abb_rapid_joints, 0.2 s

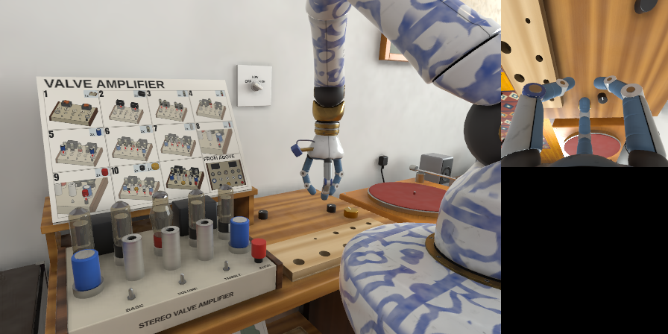R joints -26 41 -49 112 43 47 -16, 497 -91 889, 0 0 -100, 85 -53 0, 34, tips 0 -25 146, 22 13 146, -21 13 146. Torso joints 548. Base. Camera -84 456 1151, 84 -48 -25, -49 -87 1
MoveAbsJ [-25.9,40.7,-49.1,112.0,43.1,46.8,-15.8], vmax, fine, tool0;
g_MoveTo 34.2;
Set_thumb [0.0,-25.5,146.2];
Set_index [21.6,12.7,146.5];
Set_middle [-21.3,12.8,146.3];
Set_torso [547.7];
Set_base [0.0,0.0,0.0];

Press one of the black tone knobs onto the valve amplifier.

MoveAbsJ [-18.4,46.1,-47.9,104.2,44.8,49.5,-14.4], vmax, fine, tool0;
g_MoveTo 34.3;
Set_index [21.6,12.9,146.4];
Set_middle [-21.3,12.9,146.3];
Set_base [0.1,0.1,0.0];
